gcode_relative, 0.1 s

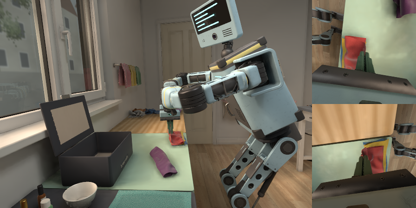R 472 -102 87, -2 8 -100, -99 -11 1, 2. L 451 105 83, 0 -8 -100, 100 9 -1, 2. Base. Camera 396 1146 389, 12 -98 -14, -99 -12 -5

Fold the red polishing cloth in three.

T1 G91 G1 X1.1 Y0.1 Z-0.5 A0.0 B0.0 C0.0 S0.0
T2 G91 G1 X1.1 Y0.1 Z-1.0 A0.0 B0.0 C0.0 S0.0
